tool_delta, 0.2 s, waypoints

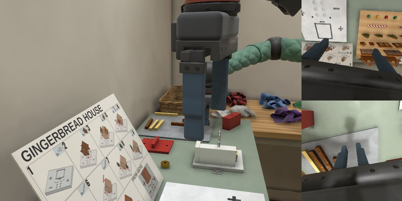R 227 389 1127, 0 100 0, -27 0 -96, 22. L 71 107 340, 0 100 0, -43 0 -90, 110. Base. Camera 453, 0 25 97, 100 2 0

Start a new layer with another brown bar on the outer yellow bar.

R468457502500500501500 L500500499 B500500500
